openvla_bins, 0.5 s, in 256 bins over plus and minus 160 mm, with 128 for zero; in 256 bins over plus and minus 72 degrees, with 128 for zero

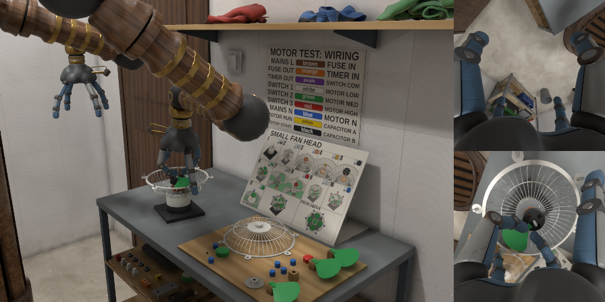R -161 80 1439, -7 90 43, 88 -15 46, 12, tips 0 -16 163, 131 0 170, 0 15 164, -128 0 172. L -570 -163 1662, 1 96 28, 77 17 -62, 195, tips 0 110 179, 110 0 179, 0 -110 179, -110 0 179. Base. Camera 634, -1 -96 -28

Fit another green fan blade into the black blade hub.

187 125 84 128 125 127 23 128 126 128 133 128 123 128 129 128 120 128 122 128 128 128 128 128 128 255 128 128 128 128 128 128 128 128 128 128 128 128 128 128 128
